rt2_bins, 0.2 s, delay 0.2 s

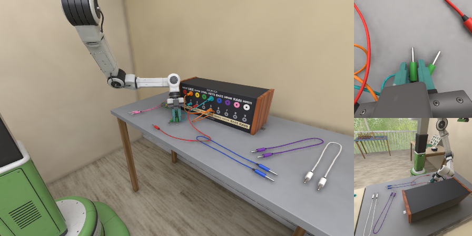R 636 -200 858, -25 -29 -93, -75 66 0, 22. Base. Camera 4 -770 1289, 67 60 -45, 66 -75 -3

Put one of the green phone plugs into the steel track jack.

0 128 128 128 128 128 128 194 128 128 128
